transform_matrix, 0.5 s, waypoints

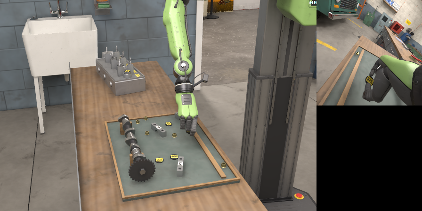R 336 -503 925, -1 0 -100, 100 -4 -1, 13, tips 17 27 107, 17 65 108, 7 45 63, -10 42 56. Base. Camera 1437 -723 1562, -90 9 -43, 11 99 -1
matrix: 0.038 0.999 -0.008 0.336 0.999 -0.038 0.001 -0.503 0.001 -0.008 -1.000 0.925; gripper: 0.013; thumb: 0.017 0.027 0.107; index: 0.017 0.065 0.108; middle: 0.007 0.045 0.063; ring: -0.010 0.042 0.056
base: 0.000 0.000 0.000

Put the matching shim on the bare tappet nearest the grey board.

matrix: 0.040 0.999 -0.002 0.334 0.999 -0.040 0.001 -0.502 0.001 -0.002 -1.000 0.981; gripper: 0.000; thumb: 0.017 0.032 0.104; index: 0.019 0.057 0.106; middle: 0.007 0.045 0.062; ring: -0.010 0.043 0.056
